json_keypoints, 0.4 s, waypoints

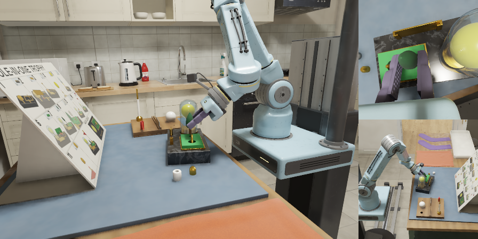R 470 169 97, 73 -21 -65, -26 -96 1, 23. Base. Camera 669 757 279, -26 -93 -27, -96 28 -4
{"arm": {"points": [381.6, 193.6, 174.7, 475.2, 189.3, 96.8, 463.9, 148.2, 97.2]}, "base": [0.0, 0.0, 0.000]}

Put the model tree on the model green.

{"arm": {"points": [380.8, 193.3, 165.2, 473.8, 184.8, 88.1, 465.0, 152.9, 88.1]}}
